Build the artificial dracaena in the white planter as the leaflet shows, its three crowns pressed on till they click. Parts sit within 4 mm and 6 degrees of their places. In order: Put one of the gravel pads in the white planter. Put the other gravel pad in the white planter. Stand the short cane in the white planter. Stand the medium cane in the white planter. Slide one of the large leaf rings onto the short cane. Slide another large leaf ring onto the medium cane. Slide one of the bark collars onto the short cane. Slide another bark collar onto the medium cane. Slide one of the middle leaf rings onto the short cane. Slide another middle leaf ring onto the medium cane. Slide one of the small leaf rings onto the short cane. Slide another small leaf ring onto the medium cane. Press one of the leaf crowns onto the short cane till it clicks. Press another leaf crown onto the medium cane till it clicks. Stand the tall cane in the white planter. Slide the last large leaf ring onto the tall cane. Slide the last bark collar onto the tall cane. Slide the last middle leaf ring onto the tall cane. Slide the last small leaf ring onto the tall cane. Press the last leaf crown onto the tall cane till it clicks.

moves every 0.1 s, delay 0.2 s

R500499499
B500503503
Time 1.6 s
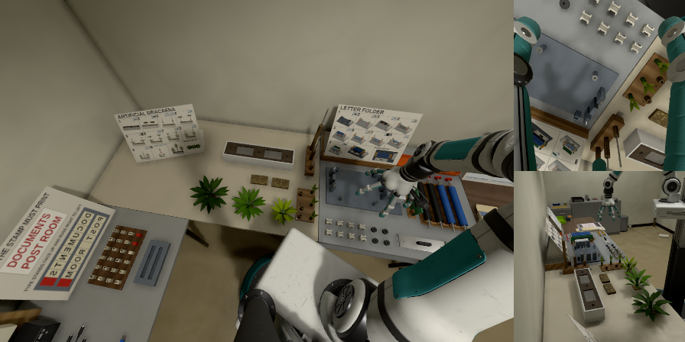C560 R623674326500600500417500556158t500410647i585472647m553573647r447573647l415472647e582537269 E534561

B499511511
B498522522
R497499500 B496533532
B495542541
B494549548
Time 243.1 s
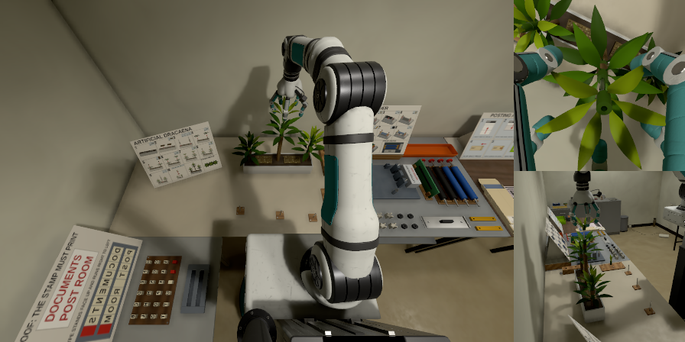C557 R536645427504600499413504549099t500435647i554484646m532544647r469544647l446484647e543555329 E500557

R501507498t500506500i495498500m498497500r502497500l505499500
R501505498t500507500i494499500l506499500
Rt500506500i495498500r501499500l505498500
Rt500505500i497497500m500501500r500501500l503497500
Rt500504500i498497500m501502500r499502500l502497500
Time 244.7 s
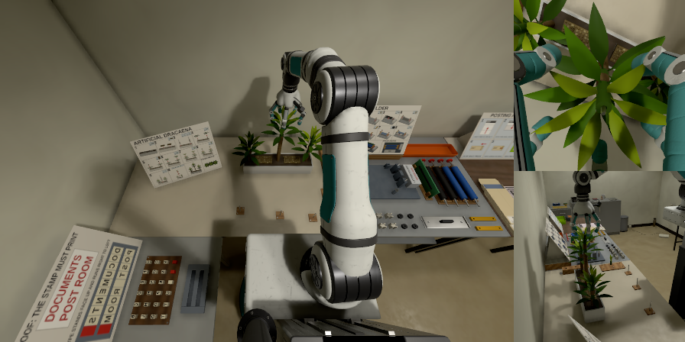C557 R536657427503600499413503549101t500433646i555484646m532544647r469544647l445484647e543558332 E500557

Rt500495500i506497500m504505500r497505500l494497500
Rt500492500i511495500m507510500r493510500l489495500
Rt500491500i512495500m509512500r490513500l488495500
Rt500490500i512495500m509512500r490512500l488495500
Rt500492501i510496500m507510500r492510500l490496500
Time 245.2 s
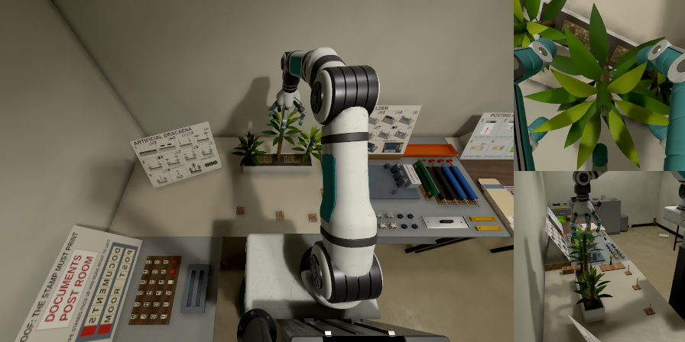C557 R536657427503600499413503549118t500426646i563480647m538552647r463552647l437481647e543558332 E500557

Rt500496501
Rt500501500
hold
Rt500503500
Rt500502500
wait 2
R502486499
R502474499t500501500i499500500m500499500l501500500
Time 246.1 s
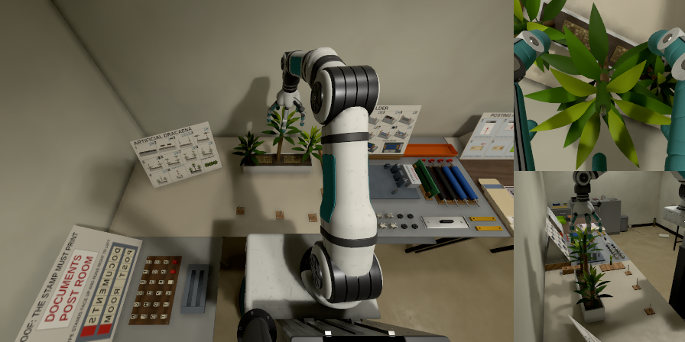C557 R536657427503600499413503549141t500421647i575476647m546563647r454564647l425476647e543558332 E500557

R505468496t500505500i495501500m498497500r502497500l504501500
R509470492t500508500i492502500m495494500r504494500l507502500
R519479485t500510500i490503500m494492500r506492500l509503500
R529492478t500508500i490504500m493491500r506492500l510503500
R537504473t500506500i489504500m494491500r506492500l511503500
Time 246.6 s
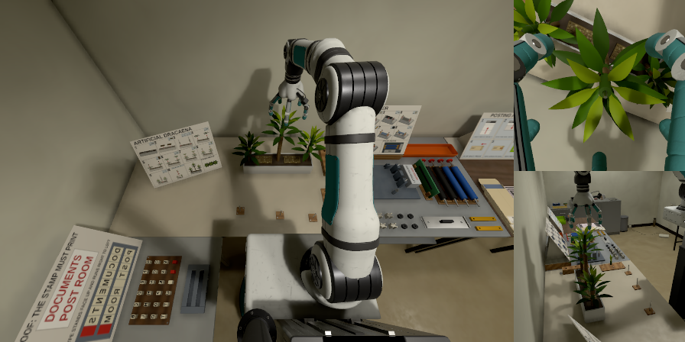C557 R537645425503600499413503549133t500426647i571477647m544560647r456561647l429477647e544554328 E500557

R540513470t500504500i489504500m494491500r506491500l511503500
R541521469t500505500i489503500m493491500r506491500l511503500
R539525470500500500500t500507500i489503500m493491500r506491500l510504500
R538528471t500508500i489503500m493491500r507491500l511504500
R537530472t500508500i489504500m493491500r507491500l511504500
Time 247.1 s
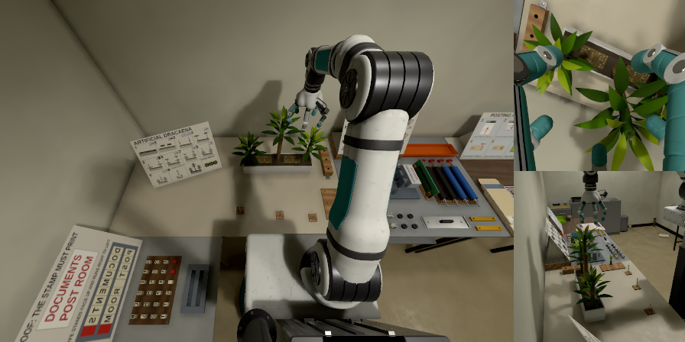C557 R556649412502600499413502549105t500436647i555482647m534547647r465548647l445482647e551545319 E500557

R536532473500500500500t500508500i489504500m493490500r507491500l511503500
R534533474t500509500i489504500m493490500r507491500l511503500
R534534474t500510500i495502500m497495500r507491500l506502500
R533535474500500500500t500511500i495502500m497495500r504495500l506502500
R532535475t500511500i497501500r503496500
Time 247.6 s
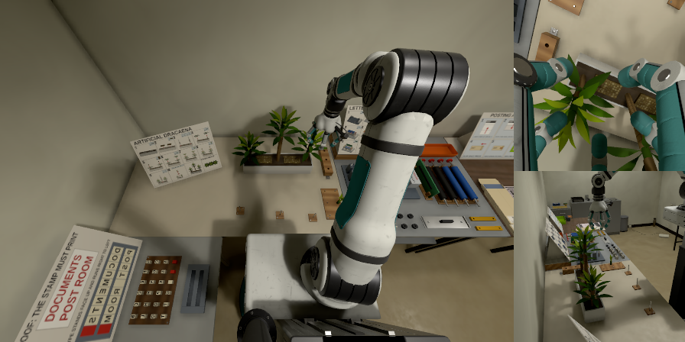C557 R575666398502600500413502549073t500449647i538488647m524533647r475535647l461487647e559544316 E500557

R532536476t500503499i494502498m496495498r504495498l506502498
R531538476500500500500t500510496i484505494m490487494r510486494l516505494
R530538476t500503500i500499500m500501500r499500500l500501500
R530538477t500504499i497501499m498498499r502497499l503501499
R529540477501500500500t500499502i508497503m505507503r495507503l492498503
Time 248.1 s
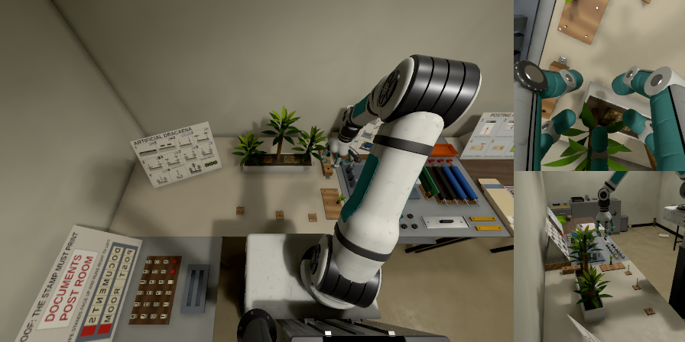C557 R592686385501600499413501549049t500463646i529491645m518524645r483524645l471490645e568549319 E500557

R528541478
R527541478
R527541479500501500500r499502500
R525542480i501500500
R522542482
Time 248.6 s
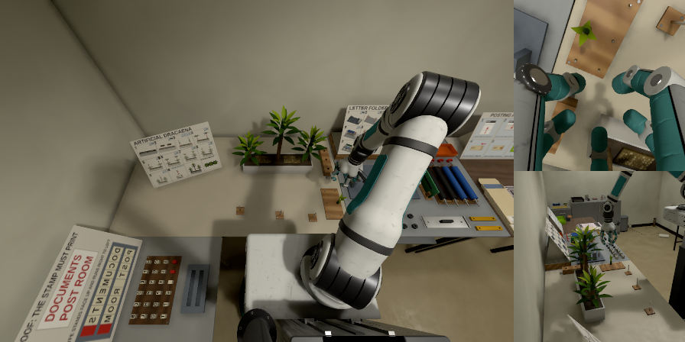C557 R607708373500600500413500549053t500465647i532489646m520528647r480528647l467490647e581559325 E500557

R519540485
R512534490
R505525495
R501513498
hold
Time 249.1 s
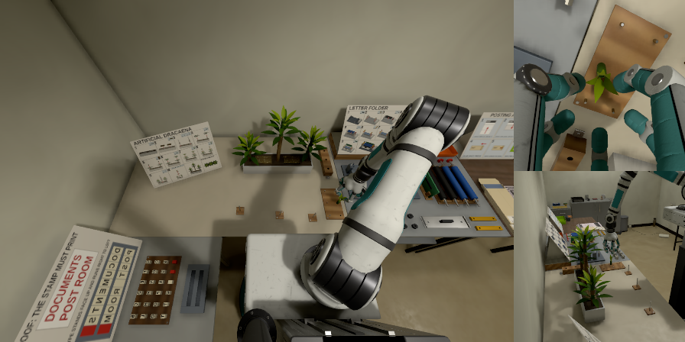C557 R618730365500600500413500550054t500465647i533489647m520529647r480528646l467490647e593575329 E500557

hold
hold
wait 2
R499499500
R498499500
hold
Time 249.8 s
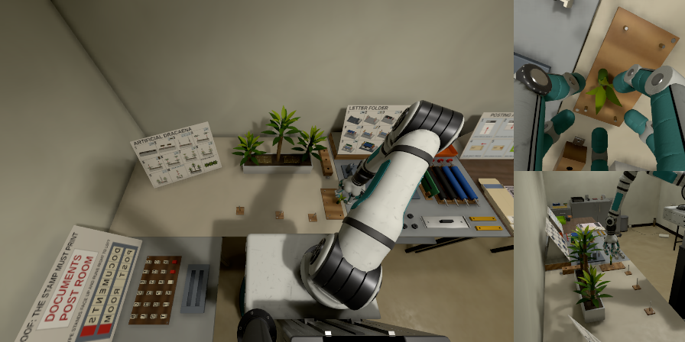C557 R619733365500600500413500550054t500465647i533489647m520529647r480528646l467490647e594578330 E500557

hold
hold
R498514498500499501500
R496528498t500502500i499501500m499498500r501499500l502500500
R497530498t500506500i495502500m497495500r503496500l506501500
R499525499t500509500i492503500m495493500r505493500l509502500
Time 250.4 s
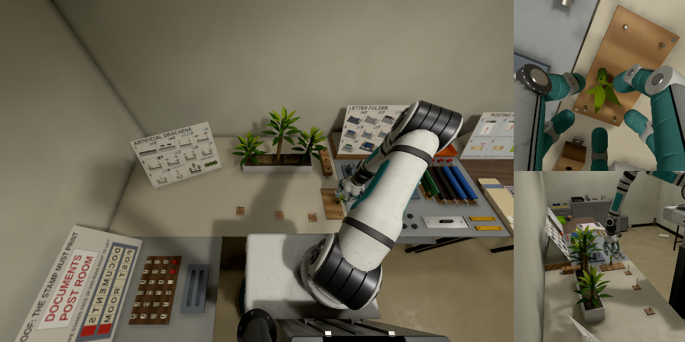C557 R618736365500600500413500549054t500465647i533489646m520529647r480528646l467490647e595580331 E500557

R500523499t500510500i490503500m494491500r506491500l510503500
R499522499t500506500i495501500m497495500r503496500l506502500
R499517499t500504500i495501500m497496500r503496500l505502500
R500510499t500503499i496501499m497496498r502496499l505502498
R500504499t500506497i491503496m494492496r505492496l509503496
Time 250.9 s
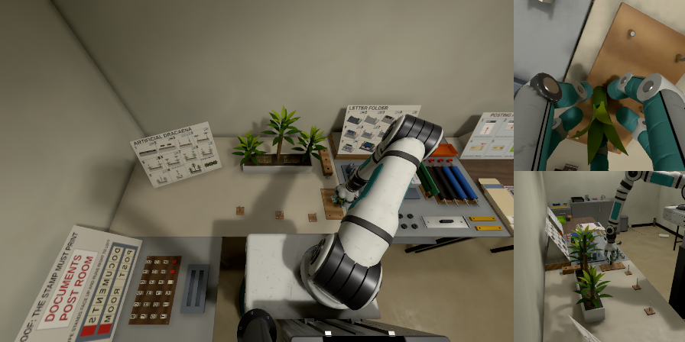C557 R617750365499600500413500549033t500476647i524492647m515520647r485521647l477492647e597592335 E500557

Rt500501500i499500500m499499500r500499500l501500500
Rt500498501i501500501m501502501r499501501l498499501
Rt500498502m501502502r499502502l498499502
Rt500503501i498501501m498498501r502498501l503501501
Rt500508500i494502500m496494500r504495500l507503500
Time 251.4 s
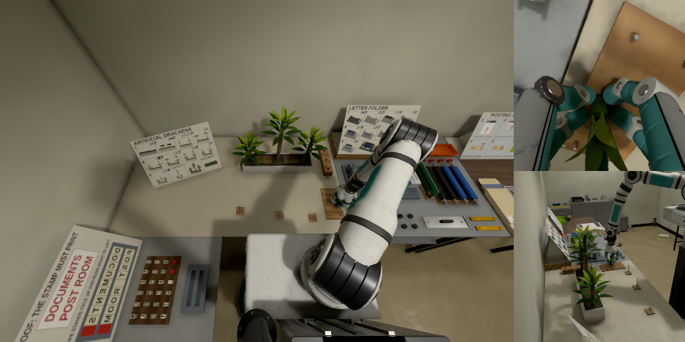C557 R617753365499600500413500549025t500479646i520493646m512516646r488517646l481494646e598595336 E500557

Rt500506500i490503500m497496500r503496500l505502500
Rt500506500i495502500m497495500r503496500l506502500
Rt500504500i495502500m497496500r503496500
Rt500502499i497501499m499498499r501499499l502501499
Rt500505496i492502495m496494495r504495496l507502495
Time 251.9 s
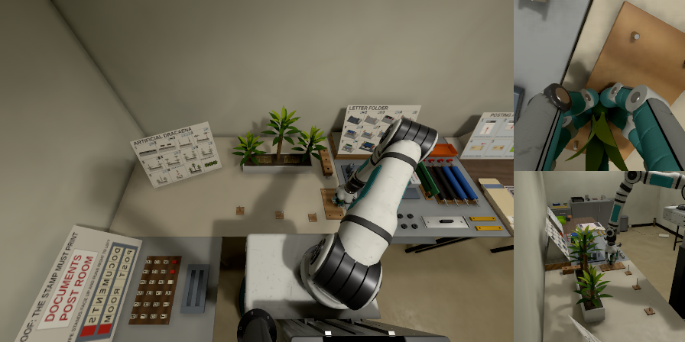C557 R617753365499600500413500549015t500486647i514496647m509513647r490513647l486495647e598595336 E500557

Rt500508494i488504492m493490492r507491493l512504492
Rt500509495i487504492m492489492r507490493l513504492
Rt500509495i487504492m492489492r508490493l513504492
hold
hold
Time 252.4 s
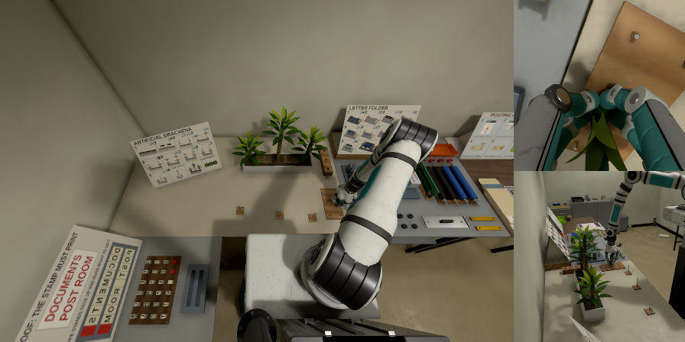C557 R617753365499600500413500549011t500487646i512496646m508511646r491512646l487496646e598595336 E500557

R500487499i487504492l513504492
R498475500
R493465504
R487460509
R481455513
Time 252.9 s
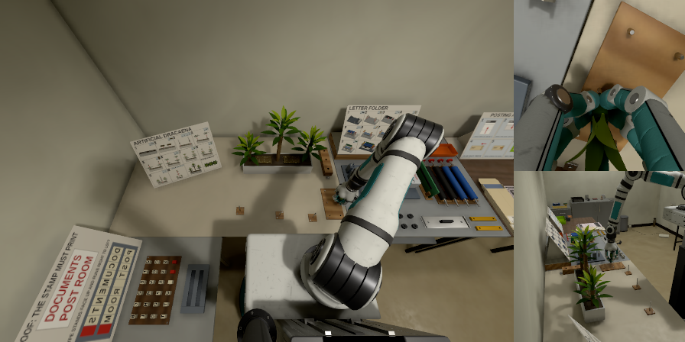C557 R617747365500600500413500549011t500487646i512496646m508511646r492512646l487496646e597590335 E500557

R478454515
R476454517
R475454518
R474454518
R474455518
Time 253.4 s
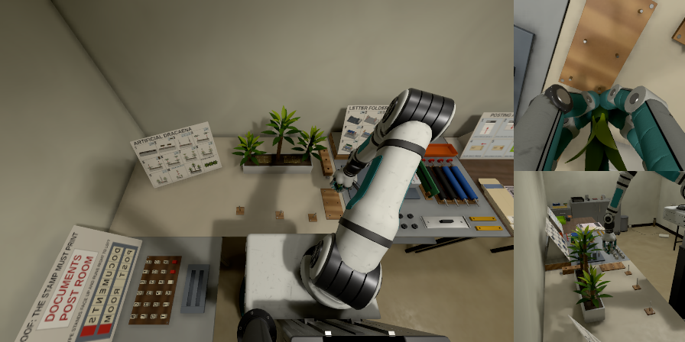C557 R606723373500600500413500549011t500487646i512496646m508511646r492512646l487496646e586571332 E500557

R474456519
R474457520
R473457520
R472457520
R472458520
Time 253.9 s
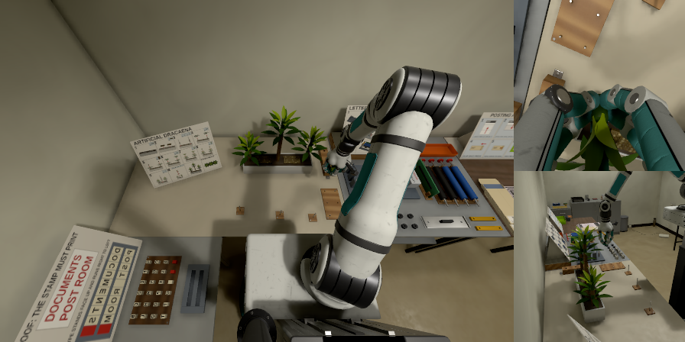C557 R592699384500600500413500549011t500487646i512496646m508511646r492511646l487496646e572556326 E500557

R472459520
R471459521
R470459522
R470460522
R470461522
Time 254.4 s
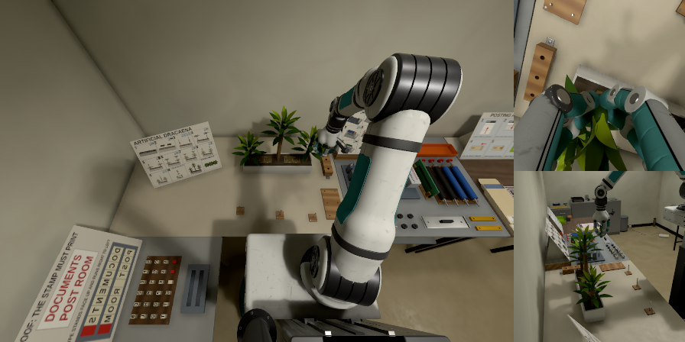C557 R576677395500600500413500549011t500487646i512496646m508511646r492511646l487496646e561548320 E500557

R469462523
R468464523
R468464523
R467465524
R466468525
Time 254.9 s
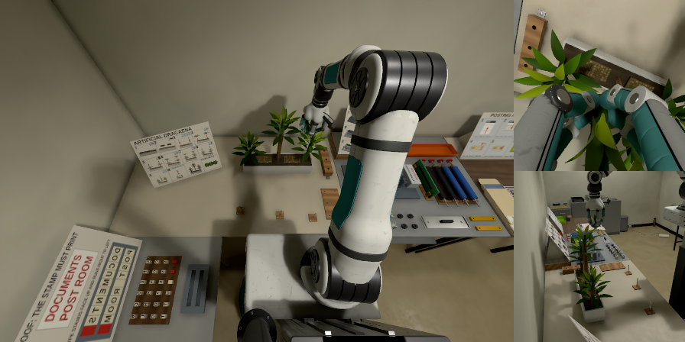C557 R559656408500600500413500549011t500487646i512496646m508511646r492511646l487496646e554545318 E500557

R464471526
R464476527
R465484526501499501500
R472497520
R481509513
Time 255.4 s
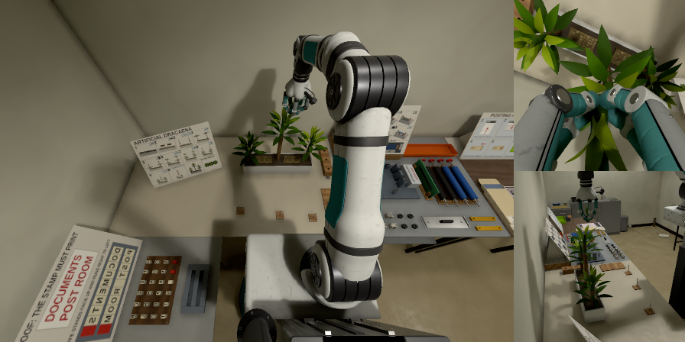C557 R540641423500600500413500549011t500487646i512496646m508511646r492511646l487496646e547550324 E500557

R492518507
R498520502
R501513499500500500500
hold
R501499498
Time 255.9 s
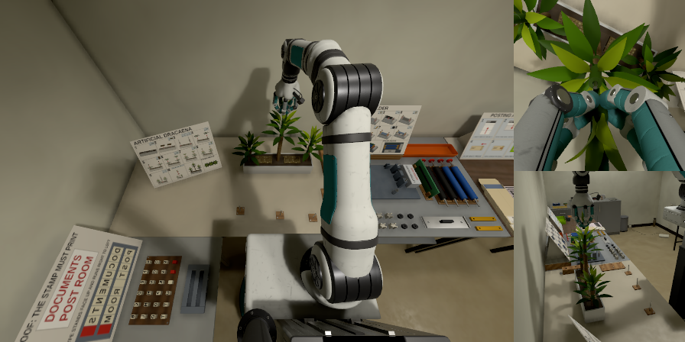C557 R533648428499600500413499549011t500487646i512496646m508511646r492511646l487496646e543556330 E500557

hold
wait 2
R502499499
R503499498
hold
hold
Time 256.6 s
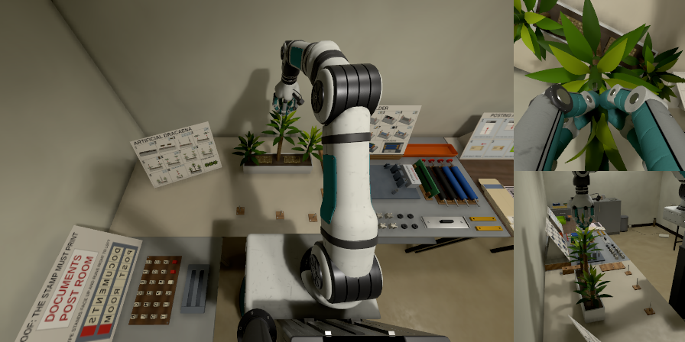C557 R533649428499600500413500548011t500487646i512496646m508511646r492511646l487496646e543557330 E500557

hold
R503504499501499501500
R505508499501498501500
R505509499
R503507499
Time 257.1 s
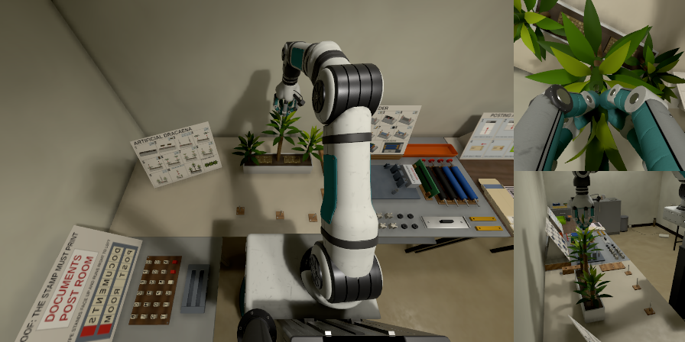C557 R533650428499600501412499548011t500487646i512496646m508511646r492511646l487496646e543556330 E500557

R502507499
R501506499
R501504499
Rt500508496i487503492m493488492r507490493l514504492
hold
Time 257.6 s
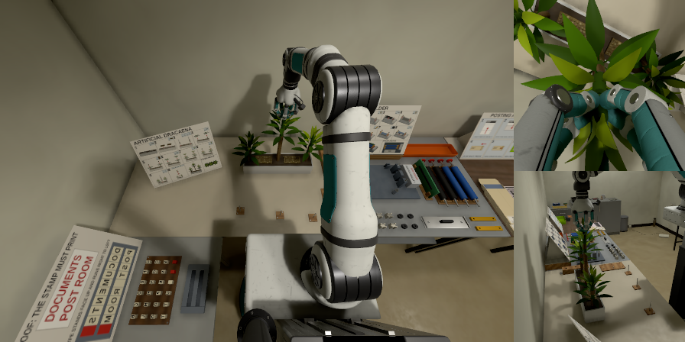C557 R534654428499600501412498547011t500487646i512496646m508511646r492511646l487496646e543558331 E500557

hold
R501502498
R501505499
R501506499
R501505499
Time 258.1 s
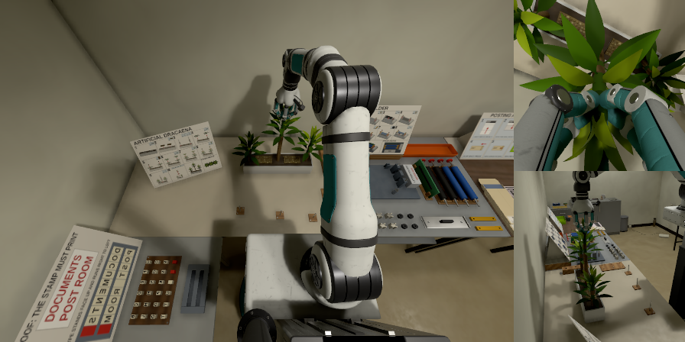C557 R534655428499600501412498547011t500487646i512496646m508511646r492511646l487496646e543558331 E500557

R502507498
R502509498
hold
R501507498
R501503499
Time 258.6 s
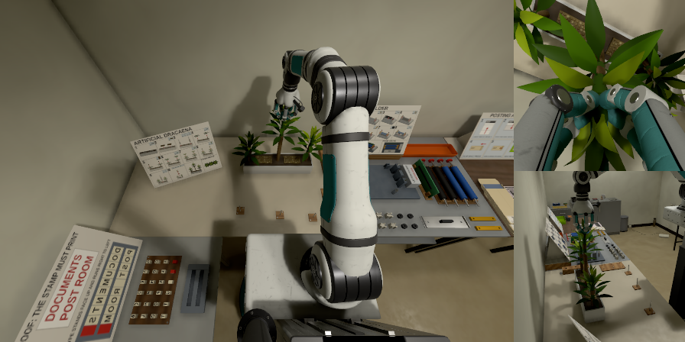C557 R534656429499600501412498547011t500487646i512496646m508511646r492511645l488496646e543558333 E500557

R501499498
R501496498
R501494498
R501494498
hold
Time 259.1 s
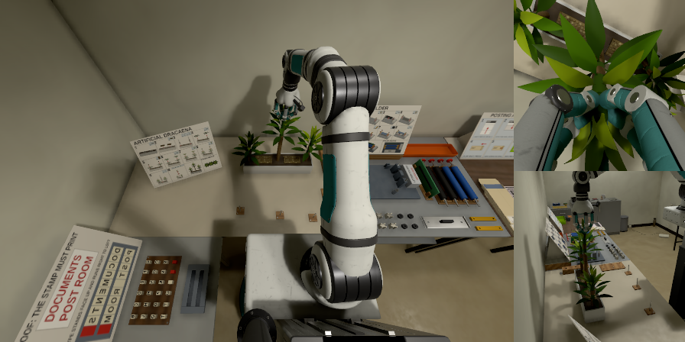C557 R534655428499600501412499547011t500487646i512496646m508511646r492511646l487496646e543558332 E500557

hold
R501498499
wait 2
R501502499
R502504499t500507497i490503495m494492495r505493496l511503494
R502503499t500502499i497501499m498497499r502498499l504501498
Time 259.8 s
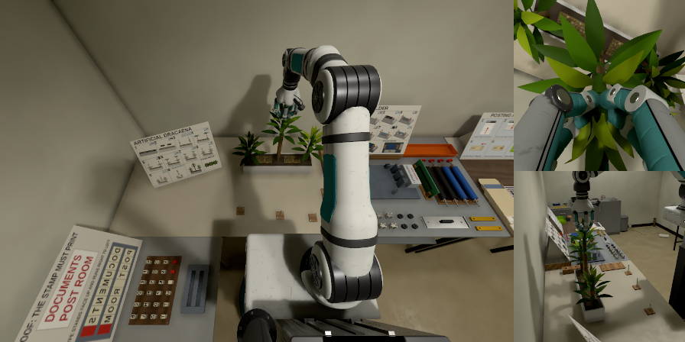C557 R534655428499600501412499547011t500487646i512496646m508511646r492511646l487496646e543558331 E500557

Rt500499500i500500499m500500499r500500499l499500500
R501500498i500500499m500500499r500500499
Ri501500499m500500499r500500499
Rt500499500m501501500r499501500l499500500
Rt500497500i503499500m502502500r498502500l497499500
